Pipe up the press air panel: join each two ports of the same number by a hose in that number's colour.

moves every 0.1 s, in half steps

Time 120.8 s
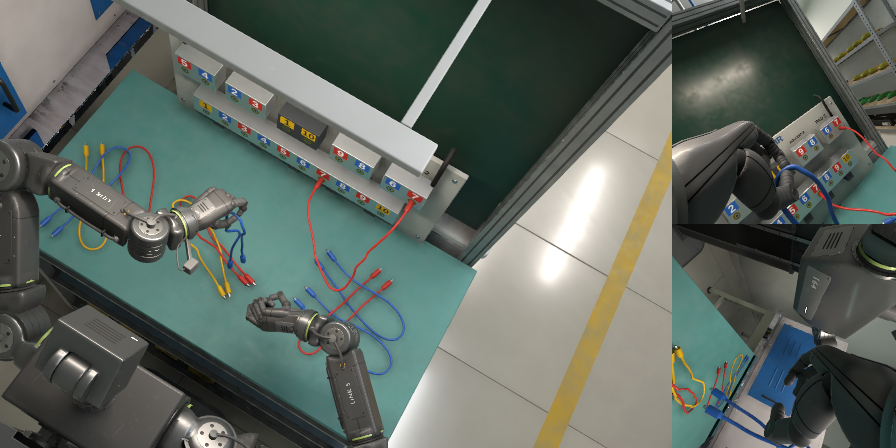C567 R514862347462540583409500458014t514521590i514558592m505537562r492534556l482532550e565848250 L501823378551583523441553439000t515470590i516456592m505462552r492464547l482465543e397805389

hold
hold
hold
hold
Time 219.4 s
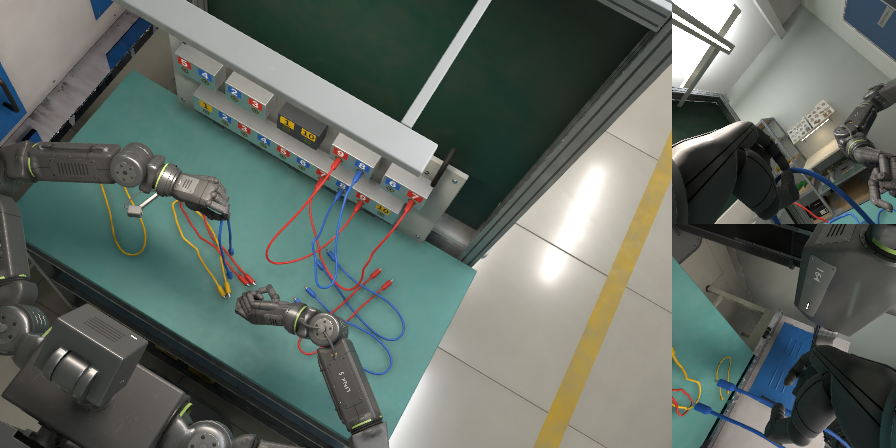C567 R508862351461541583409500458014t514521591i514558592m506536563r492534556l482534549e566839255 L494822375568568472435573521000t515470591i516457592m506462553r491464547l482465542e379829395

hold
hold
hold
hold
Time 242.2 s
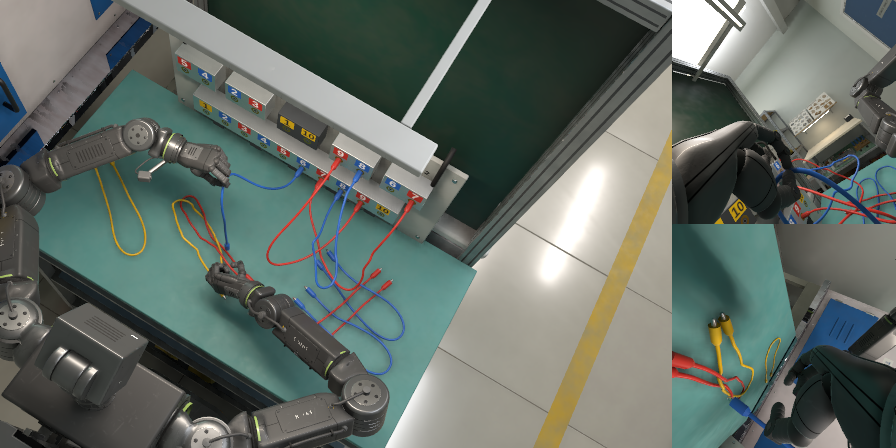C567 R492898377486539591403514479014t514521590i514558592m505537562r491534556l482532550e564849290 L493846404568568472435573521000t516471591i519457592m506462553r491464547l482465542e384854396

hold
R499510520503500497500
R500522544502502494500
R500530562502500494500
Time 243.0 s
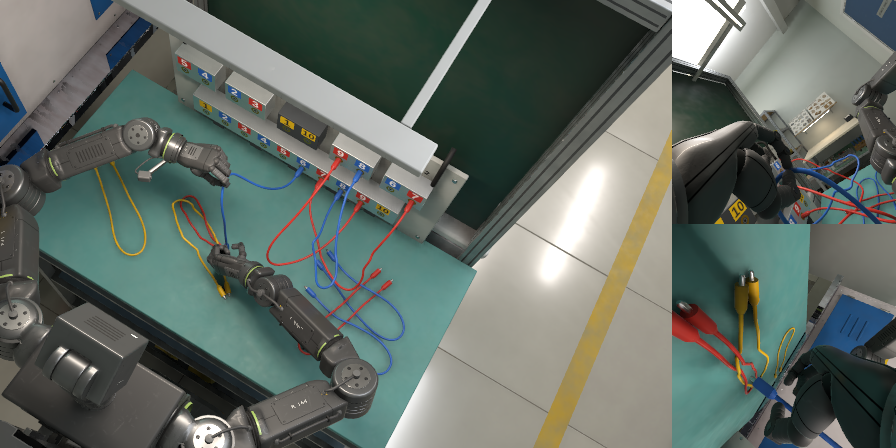C567 R492904392487538592404518479014t514521590i514558592m505537562r491534556l482532550e560856300 L493846404568568472435573521000t516471591i519457592m506462553r491464547l482465542e384854396

R496498515
hold
hold
hold
Rt500505500i500495500
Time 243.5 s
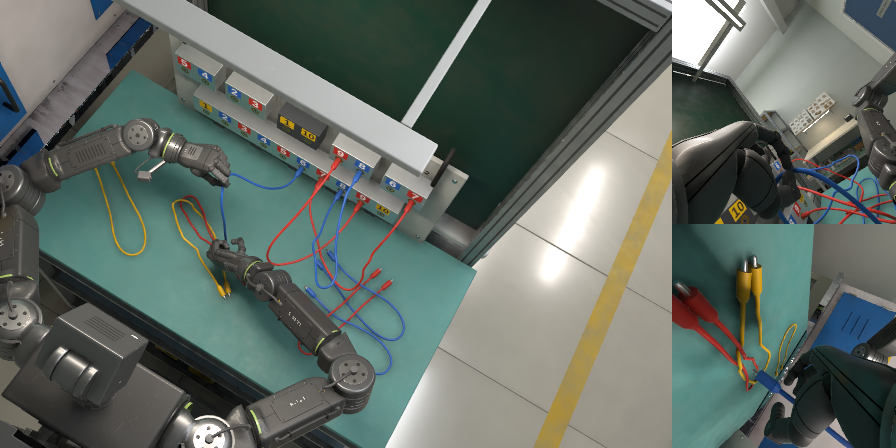C567 R492904394487538592404518479014t514521590i514558592m505537562r491534556l482532550e559857302 L493846404568568472435573521000t516471591i519457592m506462553r491464547l482465542e384854396

hold
Ri500495500
Ri501495500
Rt500501500i501495500
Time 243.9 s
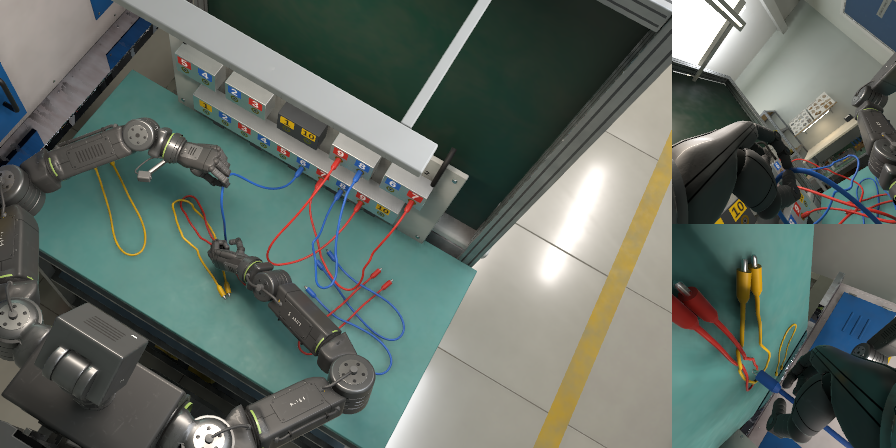C567 R492904394487538592404518479006t514526590i515553592m505537562r491534556l482532550e559857302 L493846404568568472435573521000t516471591i519457592m506462553r491464547l482465542e384854396

Rt500501500i501495500
Rt500502500i500495500
Rt500503500i500495500
Rt500503500i500495499
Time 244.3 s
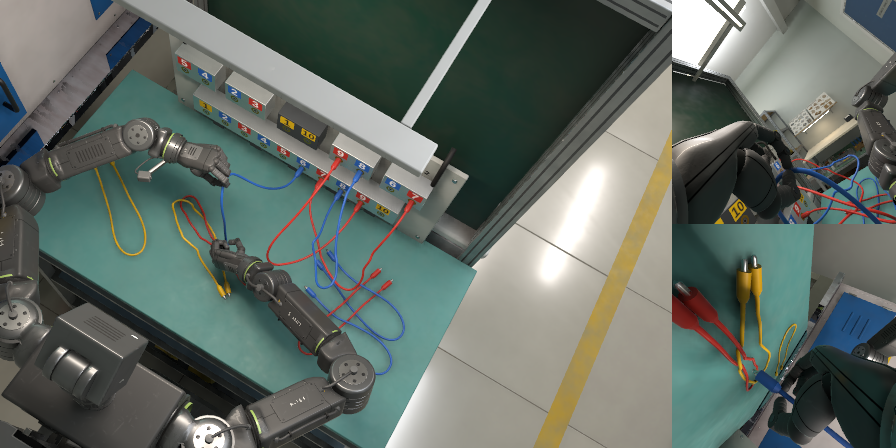C567 R492904394487538592404518479002t514528590i515547592m505537562r491534556l482532550e559857302 L493846404568568472435573521000t516471591i519457592m506462553r491464547l482465542e384854396

Rt500504500i501495499
Rt500504500i501495499
Rt500504500i501495498
Rt500501499i500498498
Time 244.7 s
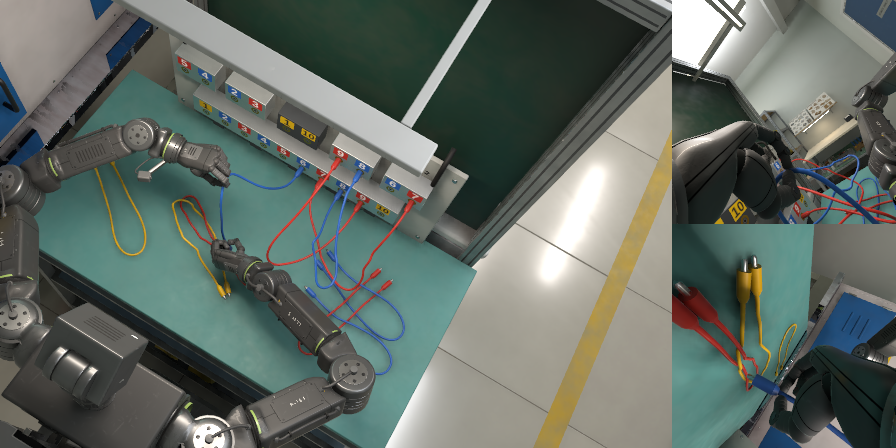C567 R492904394487538592404518479000t514530591i516545593m505537562r491534556l482532550e559857302 L493846404568568472435573521000t516471591i519457592m506462553r491464547l482465542e384854396

Rt502510494i502490493m500500499r500500498l500500499
Rt503518489i504483487m500500497l501500498
Rt504522485i505479482r500500497
Rt503520487i505481485m500500497l501500498
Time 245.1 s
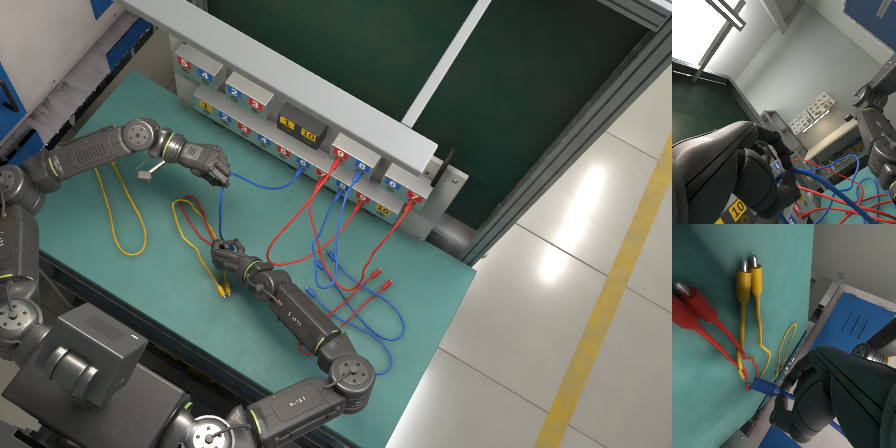C567 R492904394487538592404518479000t515531590i516544592m505537560r491534554l482533549e559857302 L493846404568568472435573521000t516471591i519457592m506462553r491464547l482465542e384854396

Rt502516491i503485489m500500497r500500498l501500498
Rt501511495i502489493r500500498
Rt501510495m500500497r500500498l500500498
Ri502489493r500500498l500500498
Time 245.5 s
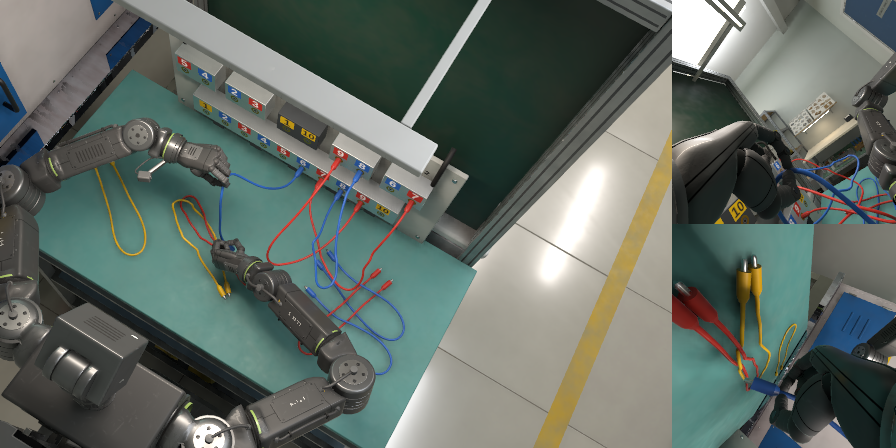C567 R492904394487538592404518479000t515531590i516544592m505537557r492534552l483533547e559857302 L493846404568568472435573521000t516471591i519457592m506462553r491464547l482465542e384854396

Rm500500498r500500498
Rm500500498r500500498l500501498
R507478488502498494500m500500498r500501498
R518454476503494487500r500501498
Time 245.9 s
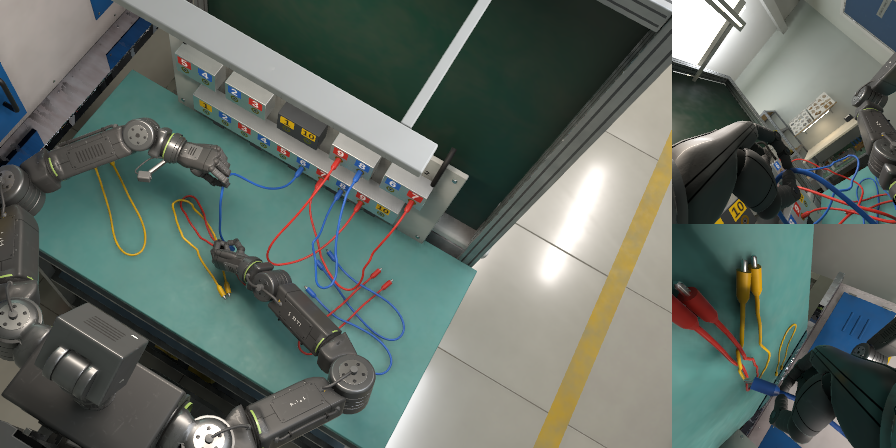C567 R492903393487538592404519479000t515530590i516544592m505537554r492534549l482533544e559856302 L493846404568568472435573521000t516471591i519457592m506462553r491464547l482465542e384854396

R533418460507490477500m500501499l500501499
R545394449507486470500t502513494i503487492r500501499
R556378443510484464500t502515492i503485490r500501499
R565374442509482461500t503517490i504484488l500501499
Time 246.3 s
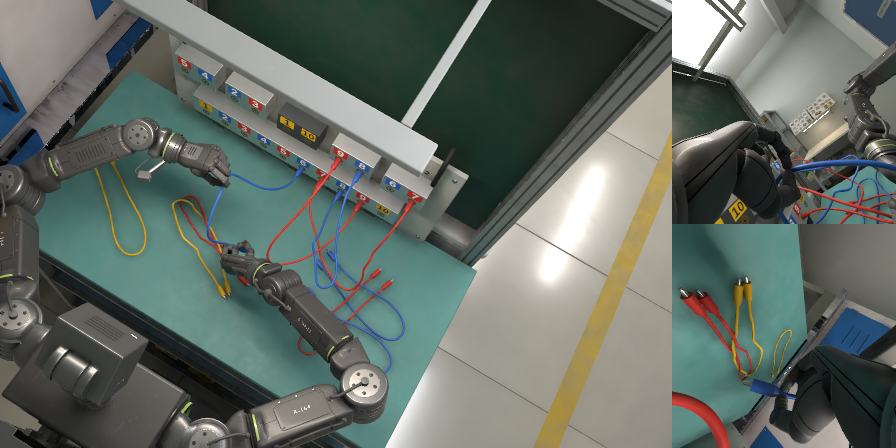C567 R499888386487536592410535474000t515530590i516544592m505538553r492535548l482534543e564840293 L493846404568568472435573521000t516471591i519457592m506462553r491464547l482465542e384854396

R580382452512478455500t503519488i505482486r500501499
R596394466514476452500t503521487i505481484
R581426482511480462500t503522486i505480483 Le510512501
R547460490505488478500 Le515532497
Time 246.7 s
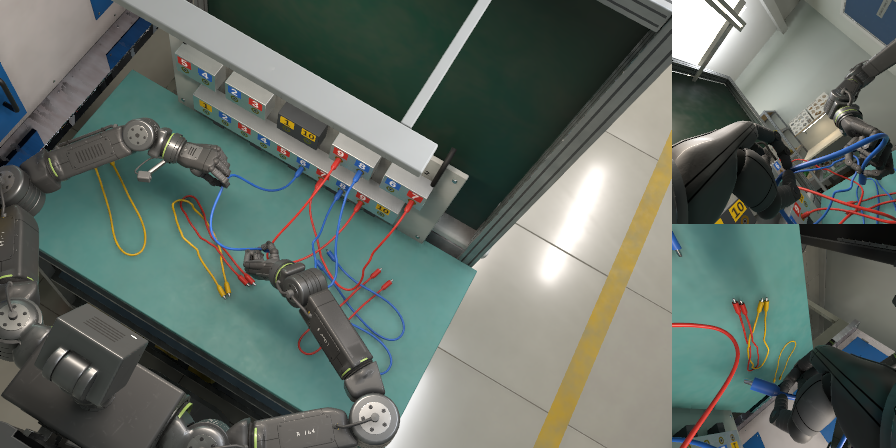C567 R513870379484532593426558467000t515531590i516544592m505538553r492536547l482535543e566833280 L493846404568568472435573521000t516470591i519457592m506462553r491464547l482465542e384855396

R515484497t503521486 Le524550494
Rt503520487i505480484 Le531558492
R516490500502496491500t502516491i504484489m500500499r500501499 L501500498500496500500e529552490
R560472501509486474500t501511494i502488492 L512500495500490500500
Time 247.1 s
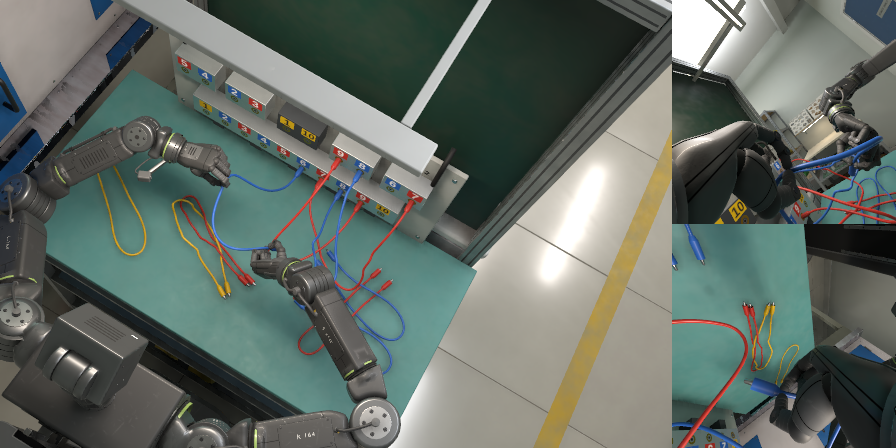C567 R516868379483533593430562465000t515531590i516544592m505538553r492536547l482535542e566833279 L493846404568568472435573521000t516471591i519457592m506462553r491464547l482465542e388863395

R604452504515478455500t501510495i502489493 L529502490500480500500
R631440506519472443500t501511494e499478483 L548502486500468500500
R636442510519470440500t502514493i503486491 L564504483500458500500
R631452519519470440500t502516491i503484489 L572504482500450500500t499490495i498509494
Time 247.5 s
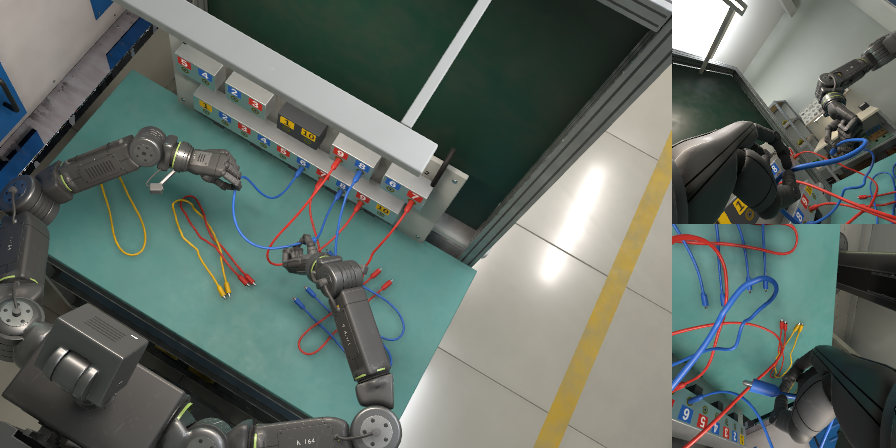C567 R535859380478529593456582464000t515531590i516544592m505538552r492537546l482535542e566830276 L500847403571569483432573510000t516470591i519457592m506462553r491464547l482465542e389863395

R622468529519472443500t503518489i504483487 L574506481501448498500t500488494i499510493
R604486541517474449500t503520487i505481485m500500501 L573506478504452498500t500487493i500512492
R589502549516476453500t503522486i505480483 L575504477503454497500t501486492i502514490
R577512554515480458500 L578502479501450498500t502484491i504515489
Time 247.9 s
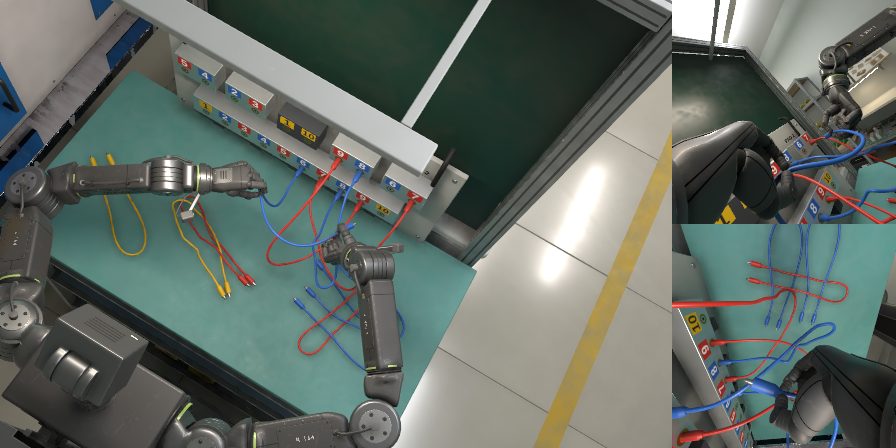C567 R554856386471528591489594468000t515531590i516544592m505538553r492537546l482535542e566829280 L513848400572569505431572491000t515470591i516457593m506462553r491464547l482465542e395858397

R570518559515480460500t503521486 L578502482500446497500t502484490i504515488
R568520560515482460500 L574502484500448497500
R565522560515482460500 L568502484501452498500
R560520556514484465500 L554502488501462498500
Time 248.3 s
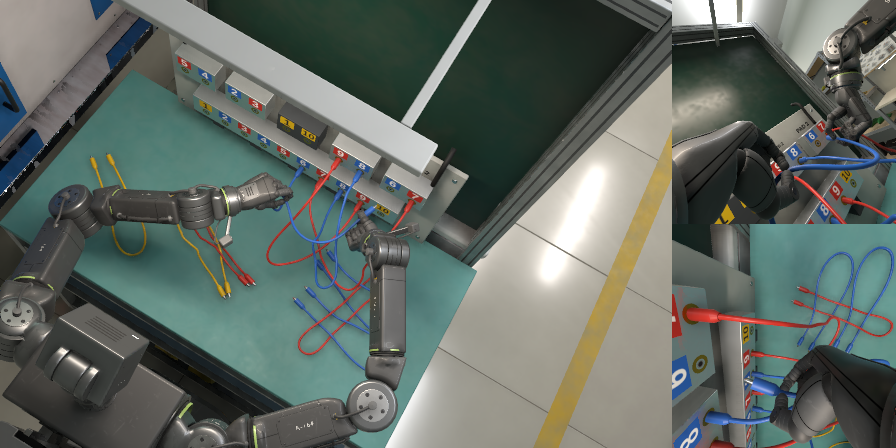C567 R566859396466527590515596476000t515531590i516544592m505538553r492537546l482535542e564831289 L527849399568568525438573471000t515470591i516457592m506462553r491464547l482465542e415869392

R549518547513486469500 L539502488501472498500
R531510531507492480500 L519502493500484500500
R511504515505496488500 L505500497500492500500t501486492i503513490
L498498499t500490495i502510493
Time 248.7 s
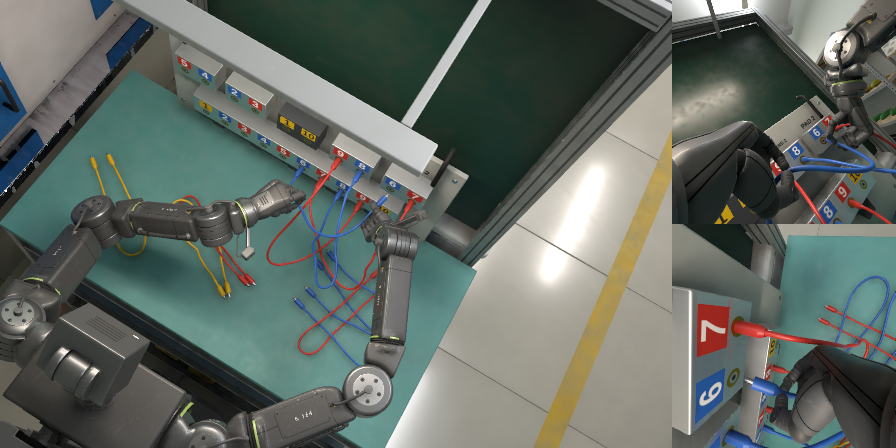C567 R573862403464528589529594482000t515531590i516544592m505538553r492537546l482535542e563833295 L532849397565568533442573464000t515470591i516457592m506462553r491464547l482465542e424871388

Rt502517490i504483488m500500499 Lt501492496i502508495
R498498499t502512494i503487492 Lt500492496
Rt501510495i502489493
hold
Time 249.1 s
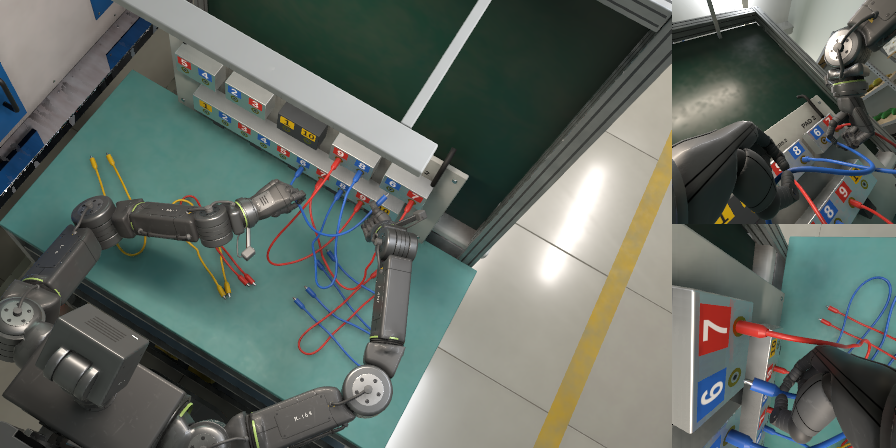C567 R573862403464527589530594483000t515531590i516544592m505538552r492537546l482535542e563833295 L532849398565568534442573464000t515470591i516457593m506462553r491464547l482465542e424871388

hold
L494500500
Rm500500501
hold
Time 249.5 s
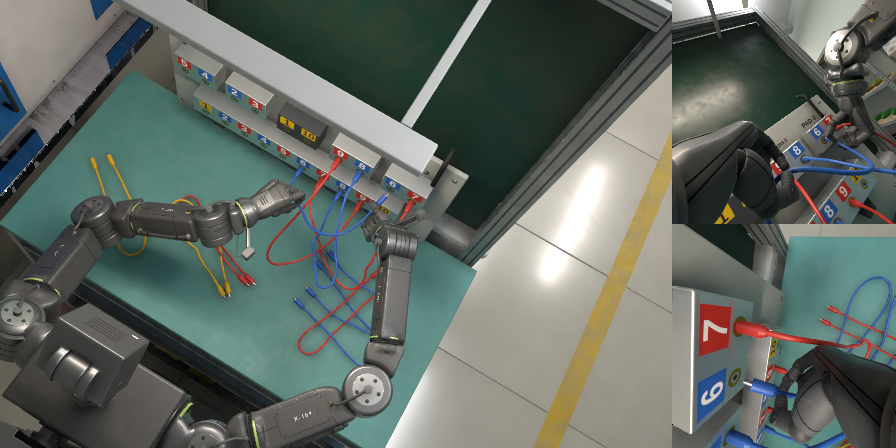C567 R573862403464527589530594483000t515531590i516544592m505538552r492537546l482535542e563833295 L532849398565568534442573464000t515470591i516457593m506462553r491464547l482465542e424872388

L497498500
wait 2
R496502502
R496506507
R498508512
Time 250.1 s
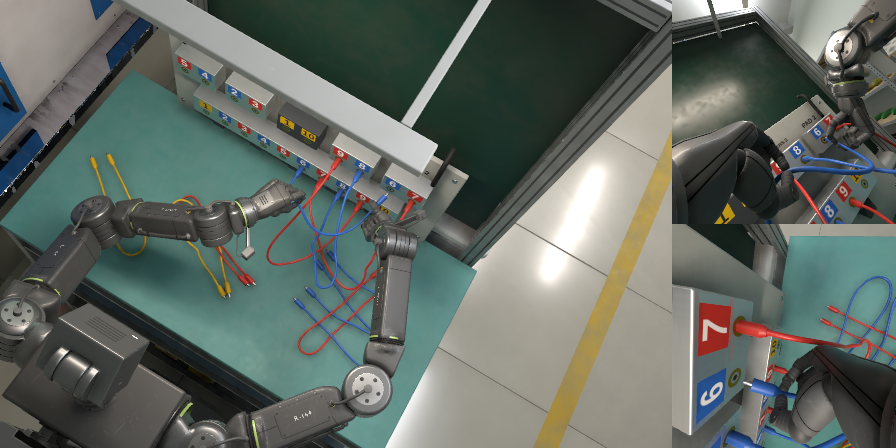C567 R573862403464527589530594483000t515531590i516544592m505538553r492537546l482535542e563833295 L532849398565568534442573464000t515470591i516457593m506462553r491464547l482465542e424872388

R501504511
R502498510
R504496508
R502494507
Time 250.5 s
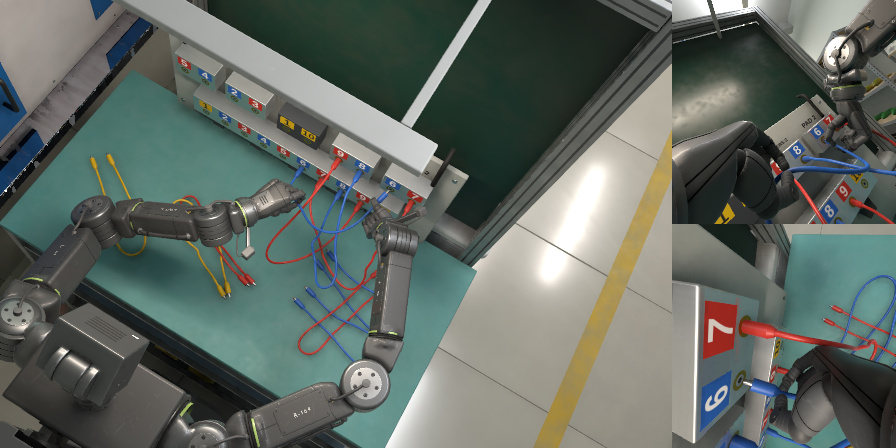C567 R574863405464527589530594483000t515531590i516544592m505538553r492537546l482535542e562833297 L532849398565568534442573464000t515470591i516457593m506462553r491464547l482465542e424872388

R503496505
R503492503
R504488498
R504484495
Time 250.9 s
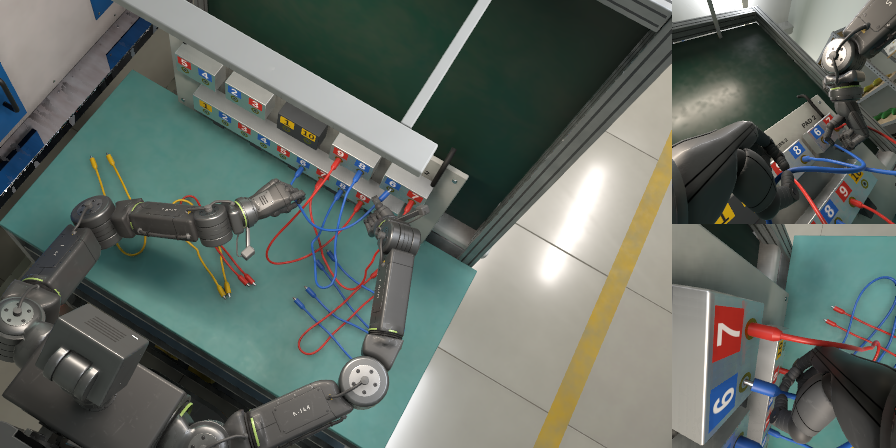C567 R575862406464527589530594483000t515531590i516544592m505538553r492537546l482535542e561833299 L532849398565568534442573464000t515470591i516457593m506462553r491464547l482465542e424872388

R504482493t501513493i502487491
R506480492t502515492i503485490
R506480492t502517490i503483488
R508484499t503519488i504482486
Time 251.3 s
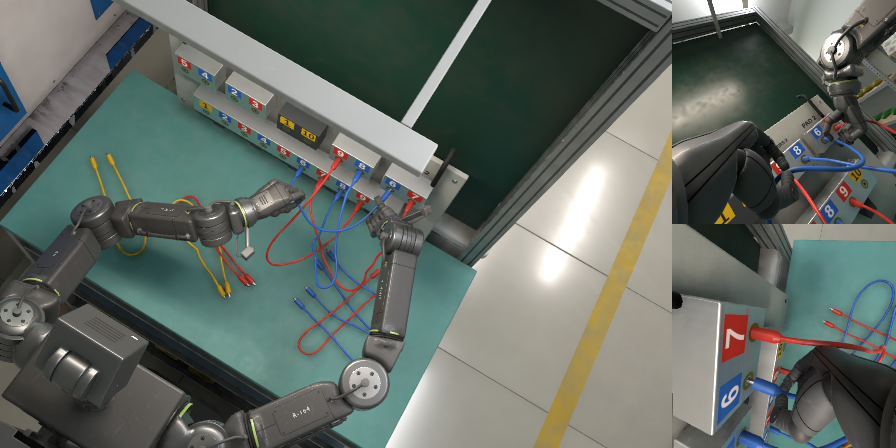C567 R576859405464527589530594483000t515531590i516544592m505538553r492537546l482535542e562832298 L532849398565568534442573464000t515470591i516457593m506462553r491464547l482465542e424872388

R509490508t503520487i505480484
R508496515t503521486i505480483
R510498522
R508502522
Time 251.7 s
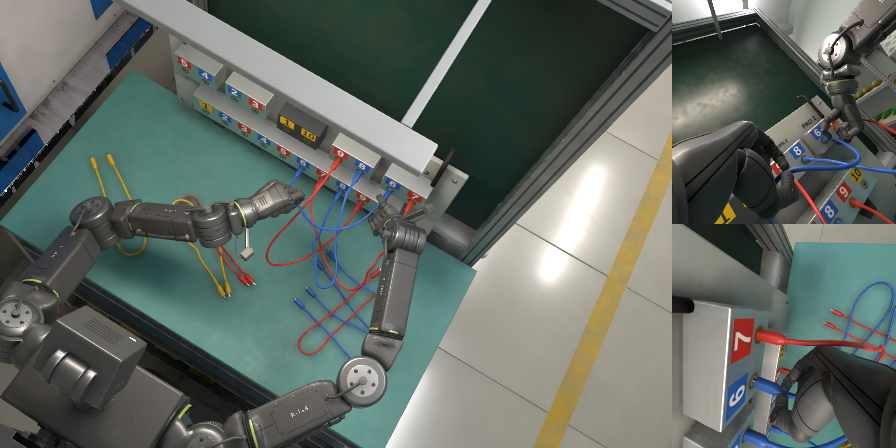C567 R577858406464527589530594483000t515532589i516544591m505538553r492537546l482535542e561832300 L531849397565568534442573464000t515470591i516457593m506462553r491464547l482465542e424872388

R507504516i505480484
R508504515
R511500512
hold
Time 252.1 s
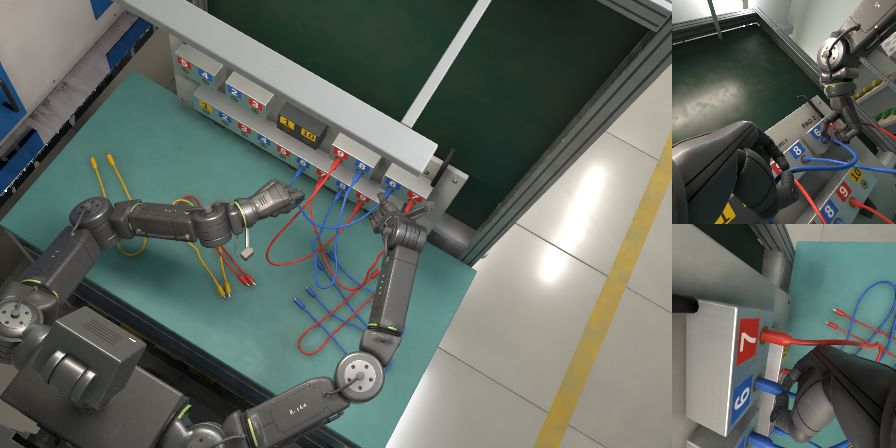C567 R577859407464527589530594483000t515532589i516545591m505538553r492537546l482535542e560833302 L531849398565568534442573464000t515470591i516457593m506462553r491464547l482465542e424872388

R503494505t503520488i505480485 L500500500
R500496503
R498498496i505479485e502492494
R496498492
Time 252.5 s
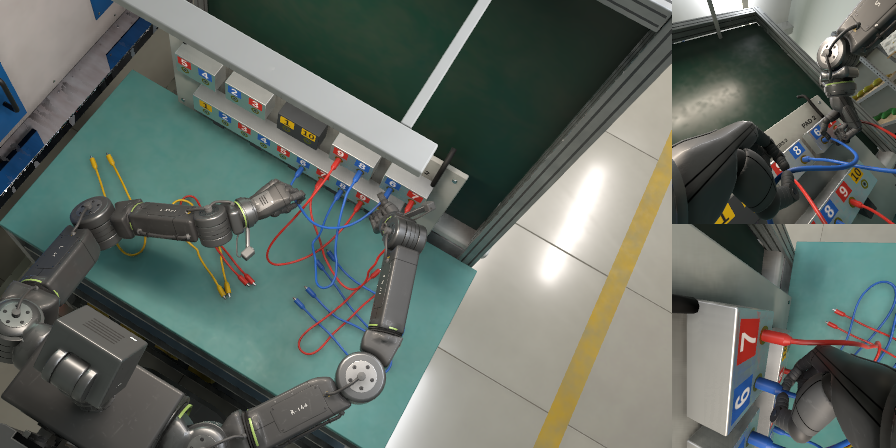C567 R577858407464527589530594483000t515532589i516545591m505538553r492537546l482535542e560832301 L532849398565568534442573464000t515470591i516457593m506462553r491464547l482465542e424872388

hold
Rt503520487
hold
hold
hold
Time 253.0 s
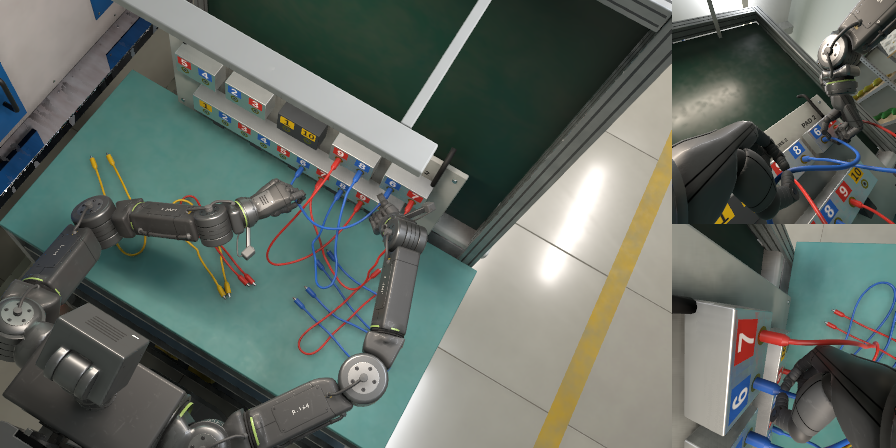C567 R577858406464527589530594483000t515532589i516545591m505538553r492537546l482535542e561831300 L532849398565568534442573464000t515470591i516457593m506462553r491464547l482465542e424872389

hold
hold
R497496497
hold
R495496496
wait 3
Rt502517489i504483487m500500501r500499501l500500501 Lt500494497i501505496m500500501r500500501l500500501
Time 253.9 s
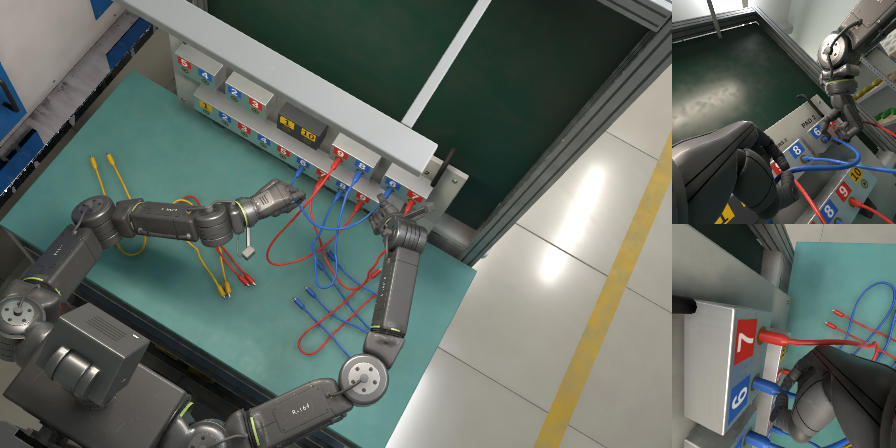C567 R577858406464527589530594483000t515532589i516545591m505538553r492537546l482535542e561831299 L532849398565568534442573464000t515470591i516456593m506462553r491464547l482465542e424872388

Rt500504498i501497496m500498503r499500503l500500502 Lt499504501i499494499m500501504l501501503
Rt499490501i498513500m500500505r500498506l500499504 Lt499512501i498483499m500501507r500501504l501502506
Rt499484501i498517500m500499507l500498504 Lt499515500i498480499m499501508r500502507l500501504
Rt499482501i498519500m500500506r500499504 Lt499513500l500501502
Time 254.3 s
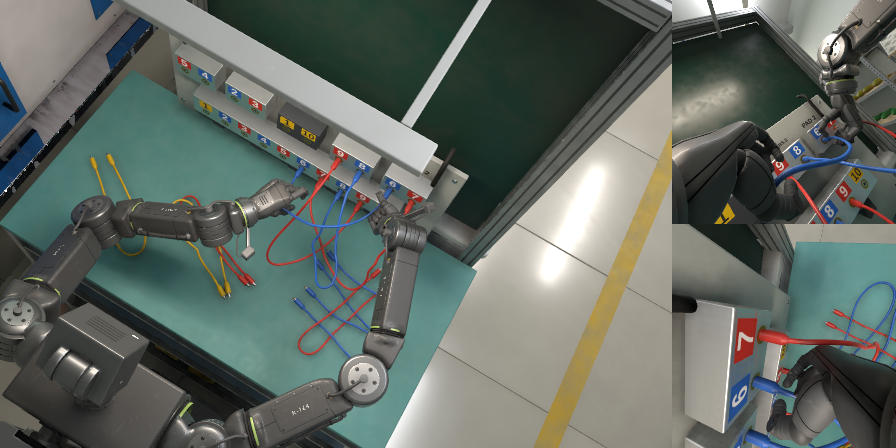C567 R577858406464527589530594483014t514521590i514558591m505537559r492534552l481534547e561831299 L532849398565568534442573464017t514482591i514440591m505464560r491466552l482467547e424872388

Rt500490500i499509500m500500505r500500503l500500502 Lm500500503l500500501
Rt500497500r500500502l501500501 Lt500502499r500500502l500500501
Rt500501500i500499500m500500503r500500502l501500501 Lt500500499m500500501
Rl500500501 Ll500500501
Rl500500501 Ll501500501
Rr500499501l500500501
R498498499m500501501 Ll501500501
